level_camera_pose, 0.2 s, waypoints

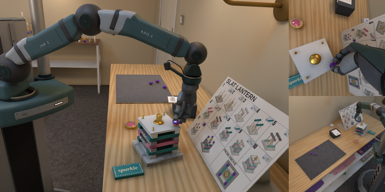R 139 386 720, -40 80 -45, 52 60 60, 13, tips 14 33 124, 21 60 125, 4 61 125. Base. Camera 545, 2 39 92, 100 -5 0
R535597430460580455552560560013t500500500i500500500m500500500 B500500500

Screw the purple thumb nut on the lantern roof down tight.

R535597429443580480575560527000t504506498i500498500m499498500
